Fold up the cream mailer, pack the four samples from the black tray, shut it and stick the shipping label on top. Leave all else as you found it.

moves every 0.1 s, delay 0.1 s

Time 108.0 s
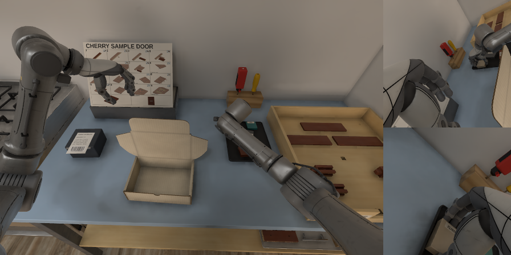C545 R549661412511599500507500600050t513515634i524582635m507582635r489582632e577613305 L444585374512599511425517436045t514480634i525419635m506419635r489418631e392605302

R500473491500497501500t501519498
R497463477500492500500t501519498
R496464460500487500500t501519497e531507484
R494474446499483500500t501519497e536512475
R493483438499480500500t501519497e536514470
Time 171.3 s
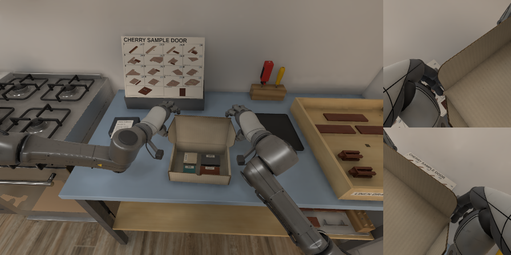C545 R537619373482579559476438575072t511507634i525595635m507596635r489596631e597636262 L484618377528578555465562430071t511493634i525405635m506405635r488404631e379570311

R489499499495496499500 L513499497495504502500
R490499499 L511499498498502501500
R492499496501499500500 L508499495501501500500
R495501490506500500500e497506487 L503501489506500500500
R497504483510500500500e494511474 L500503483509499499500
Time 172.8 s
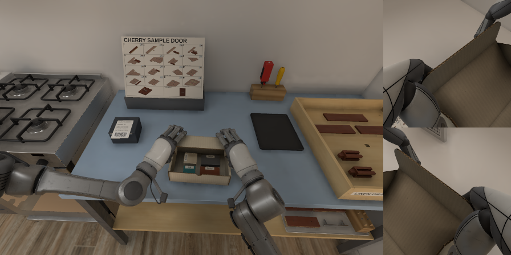C544 R530628356482551584469416544073t511507633i525596636m507596635r489596631e576647226 L488628359531552580462584461073t511493634i525404635m506405635r488404631e382592303

R500509494505501499500 L500508494505500499500i500501500r500501500
R501506496503501500500i500501500r500499500 L501504496503500499500t500494500i500504500m500502500r500505500
Rt500505500i500499500m500498500r500496500 Lt500488500i500507500m500504500r500506500
Rt500510500i500495500m500497500 Lt501484499i500509500m500505500
Rt500514500i500492500m500496500r500497500 Lt500490499i500505500m500502500
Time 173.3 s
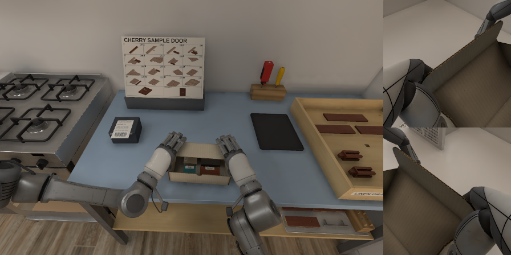C544 R530632354483544588468413537073t511507634i524597636m507595635r489595631e566648219 L488631357532544584463587468069t512491634i525406635m506406635r489408631e384597301

Rt500509500i500495500 L500500499t499494499i500507500m500505500r500503500
Rt499506499i500495500m500496500r500497500 L500500499t499498500i500506500m500505500r500506500
Rt499502499r500494500 Lt499500500r500507500
Rt499501500m500497500r500494500 Lt499500500i500504500
Rt499501500i501498500r500495500 Lt499501500i500502500
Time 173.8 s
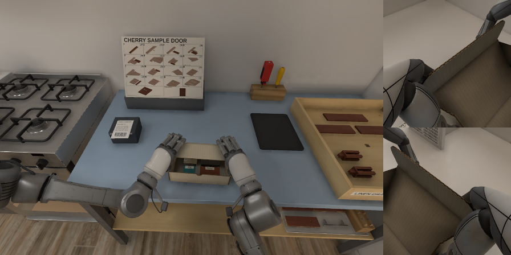C544 R530632354483544588468413538059t513515634i524591636m507589635r489588631e566648219 L488631357532544584463587468056t513485634i525411635m506413635r489416631e383597301

Rt499501500 Lt499501500m500499500
Rt499501500 Lt499501500i500501500
Rt499501500 Lt499500500
Rt499501500 Lt499500500
Rt499501500 Lt499500500
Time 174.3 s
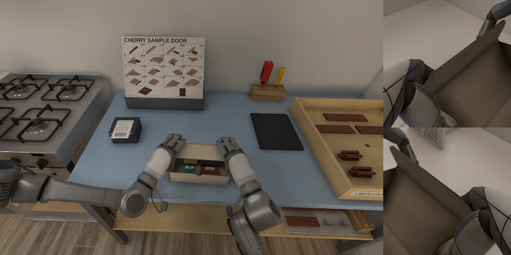C544 R530632354483544588468413538060t512513634i525590636m507588635r489585631e566648219 L488631357532544584463587468059t512487634i525411635m506413635r489417631e383597301

Rt499501500 Lt499500500
Rt499501500i499500500 Lt499500500
R501498500t499503500i500498500m500499500 Li500501500
R511492501499499500500t500515498i499492499m500496499 Li500501500
R522485502496499500500t502530494i499484498m500492498 Li500499500
R526480504487497499500t503539490i499480497m499489498e579487530 Lt500501500m500499500r500499500
R522477505478496497500t498491501i501503501m500501501r500501500 Li500499500m500498500r500498500
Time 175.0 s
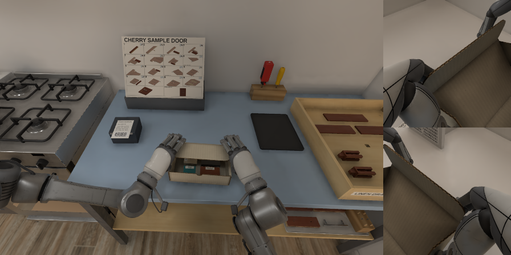C544 R536628355482549585468415542034t516531632i524579634m507583634r489585631e585645225 L488631357532544584463587468060t512487634i525410635m506413635r489417631e384597301

R516481503477496497500t496476504 Lt500502500m500498500
R509490501487498498500t495473505 Lt499503500i500498500m500497500r500497500
Rt498491500 Lt499507500i500494500m500493500r500492500
Rt500499500 Lt499509499i500491500m500492500r500487500
Lt499508499i500492500
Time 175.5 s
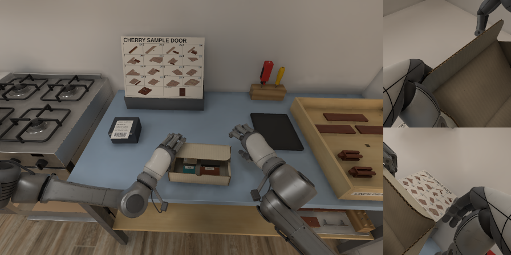C544 R541623356480569570462429559053t513516634i525585636m507585635r489585631e608636239 L488632357532544584463587468068t512492634i525406635m506409635r489413631e383597301

Lt499505499i500495500m500497500
hold
Li501498500
Lt500492501i500504501m500502500r500503500
Lt501485501i500509501m500504500r500504500
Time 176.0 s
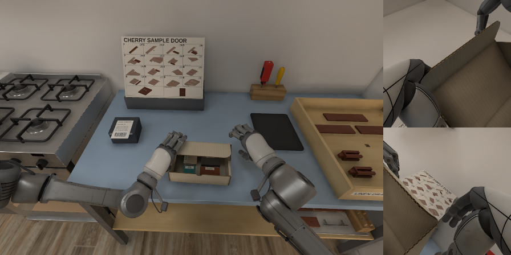C544 R541623356480569570462429559053t513516634i525585636m507585635r489585631e608636239 L488632357532544584463587468085t510500633i525396635m506403635r488402631e383597301

Lt501477501i500515501m500506500r500504500
R502497499496499500500 Lt501480500i500514501
R505494500492499499500 L501500499501499500500t500488499i500511500m500505500r500502500
R507491500491499498500 Lt499496499m500505500r500505500
R507490500490498498500 Lt498500500m500505500r500508500
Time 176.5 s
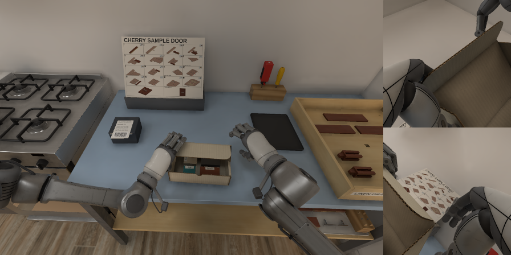C544 R542622356480572566461432563053t513516634i525585636m507585635r489585631e613633243 L488631357531544584463588468058t513481634i525406636m506409635r489406631e383597301

R507487502484498498500 L500500499t498502500i500504500r500507500
R507483504477499498500 Lt498502500i500502500m500501500
R499483503474504498500 Lt498502500r500502500
R487486500474509497500 Lt498502500i500501500m500499500
R473490497477514497500 Lt498502500i501500500
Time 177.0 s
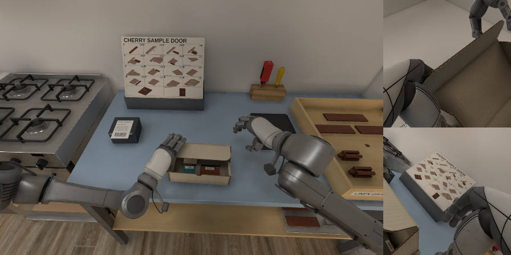C544 R544616356484592535461462584053t513516634i525585636m507585635r489585631e624614271 L488632357531543585463588468058t513485634i525409635m506413635r489415631e383598301

R465494495480518496500 Lt499501500
R460496494481521496500e442498562 Lt499501500
R458497495482522495500 Lt499501500i500501500
R456500495484521495500e435493549
R455505495485519496500e452475546 Lm500499500
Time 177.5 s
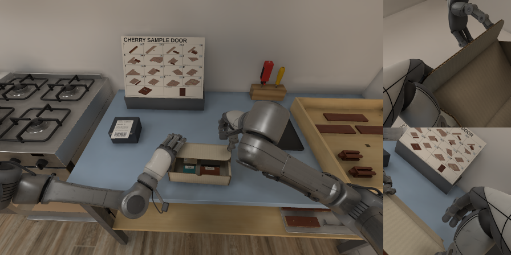C545 R525614352496600503493497600053t513516634i525585636m507585635r489585631e595612300 L488631356531543585464588468061t512488634i525408635m506413635r489415631e384597300

R463512497490513497500e478467536
R475516500e494475521 L500499499
R488518499500501500500e504486508 L492494503498500501500
R496517498502500501500e511490503 L480487508495500501500
R500515497506500501500e514491501 L474485515487501500500t500501499m500497500r500493500
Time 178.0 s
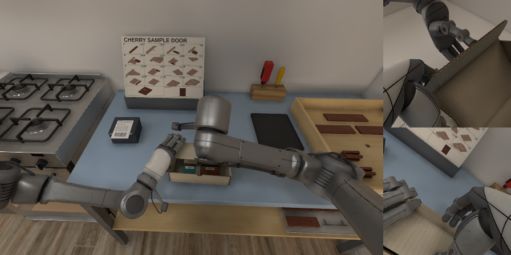C545 R511621351500600491509508599053t513516634i525585636m507585635r489585631e589601311 L487631357531545584463587467062t512488634i525408635m506412635r489415631e382596300

R500513496509499500500e512497498 L475488520478501500500t499505499i500497500m500493500r500490500
R500508497507499500500e506501497 L481491520477502501500t499508500i500494500m500491500r500488500
L491495511486502501500r500492500
hold
Rt500502500 L501499499
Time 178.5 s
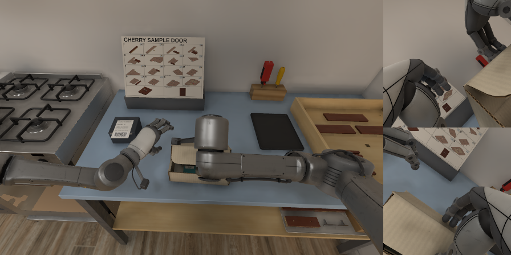C544 R511626351500600501508499600054t513515634i525585636m507585635r489585631e594599311 L476627365532568566461573444077t511496634i525403635m506403635r489402632e372577300

R501500499501500500500
hold
hold
R502500500t500502500 L499498503496501501500
R503501501t500503500 L497497507492502502500
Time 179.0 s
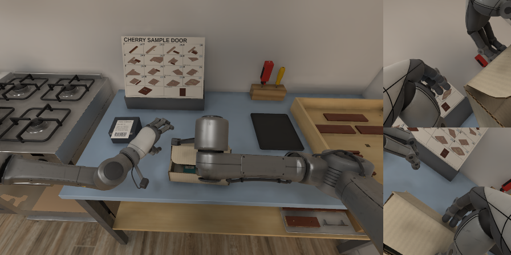C544 R511626351500600501508498600053t513516634i525585636m507585635r489585631e594599311 L476627365532568565461573443077t511496634i525403635m506403635r489402632e371576300

L496497509491502502500
L497498510490503503500
L500500515488509508500
L505502519486515512500
L508503521486519514500e516463525
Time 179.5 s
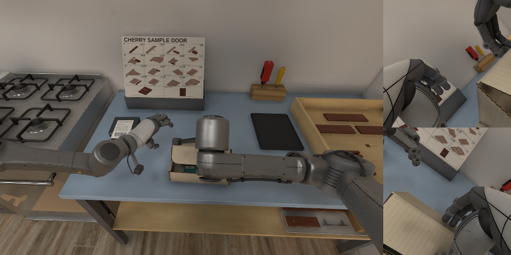C544 R511626351500600501508498600053t513516634i525585636m507585635r489585631e594599311 L474627370531581550452559435077t511496634i525403635m506403635r489402631e371567302

L510504521487521515500
Rt501503500 L510504520487521515500
L511505519487521515500
R501500499 L515506519487521515500
L521509517489522515500
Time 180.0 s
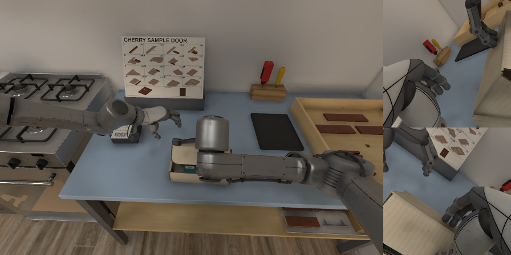C545 R511626351500600501508498600053t513516634i525585636m507585635r489585631e594599310 L478631380520596518418527449077t511496634i525403635m506402635r489402631e383550317

L535515510492523513500
L548522502495524510500
L552530496498522508500
L547535493500519506500
L528534492500511503500
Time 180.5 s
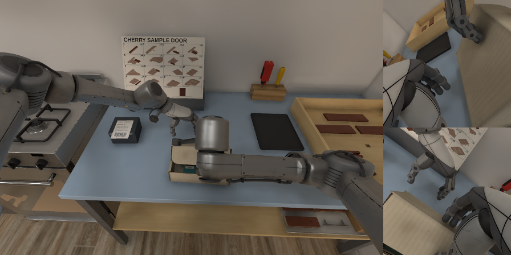C545 R511626351500600502508498600053t513516634i525585636m507585635r489585631e594599310 L499644384501600500401501490077t511496634i525403635m506402635r489402631e418555335

L509528492
L499516494
Rt501503499
hold
hold
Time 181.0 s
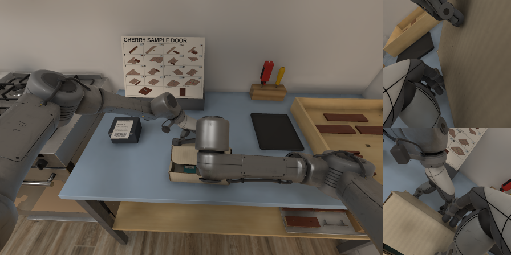C545 R511626351500600502508498600053t513517634i525585636m507585635r489585631e594599310 L503654382500600500400500496078t511496634i525402635m506402635r489402631e422561335

hold
hold
Rt500503501 L501499499
Li500499500
Ri499499500
hold
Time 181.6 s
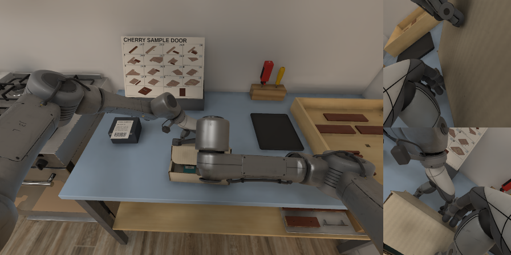C545 R511626351500600502508498600053t513517634i525585636m507585635r489585631e594599310 L503654382500600500400500496078t511496634i525402635m506402635r489402631e421561335

hold
R500507499508500500500
R500513499515500499500i501500500
R500516498513500499500
R500516499507500500500
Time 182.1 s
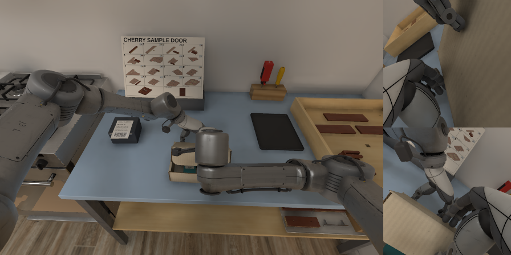C545 R511630351501599516508484598053t513516634i525585636m507585635r489585631e595602308 L503654382500600500400500496078t511496634i525402635m506402635r489402631e421561335

R500516501504500500500t501503499e503505496
R501515501505500500500 Li500501500
R501513499508501499500
R500512496510501499500
R499512494512500499500t501505500i499500500
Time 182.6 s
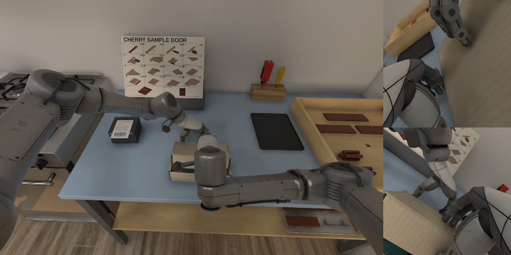C545 R511637351502596527508473596054t513515634i525585636m507585635r489585631e595606305 L503654382500600500400500496078t511496634i524402635m506402635r489402631e422561335

R500513494512500499500t501506500 Li501500500
R500513495512500499500
R500511496510500499500t501506500 Lt500499499
R500507497506500500500e500501498
Rt501506500e501498501
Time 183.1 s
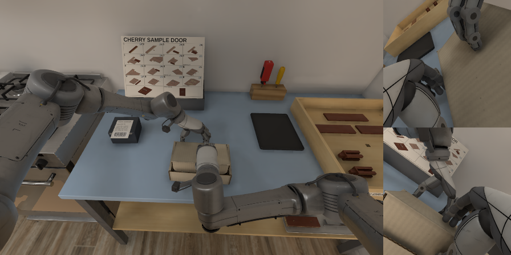C545 R511642349504590543508457590054t513516634i524586636m507586635r489585631e595610301 L503654382500600500400500496077t511495634i524402635m506402635r489402631e422561335

Li501500501
Ri501499499 Lt500501500
R501500501500500500500t500503500i501501499m499501500r500502500
R503500499497500500500t500499501i501505500m499505500r500506500 Li502501500
R504500497493500501500t499494501i500510500m499510500r500509500 L500499498
R503501495490500501500t499491500i500508500m500508500r500508500 Lt500501501
